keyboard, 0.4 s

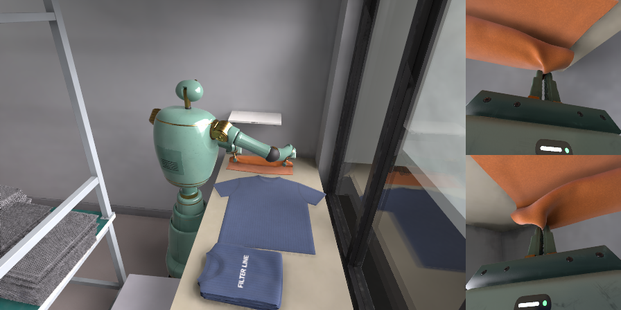R 408 985 1814, 12 67 73, -99 -1 17, 4. L 24 985 1873, 11 69 72, -99 0 15, 6. Base. Camera 1877, 0 47 88, 100 -1 0

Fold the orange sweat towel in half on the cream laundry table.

R> d2 r37 w17 k1 q1 x4 L> d2 r37 w17 k1
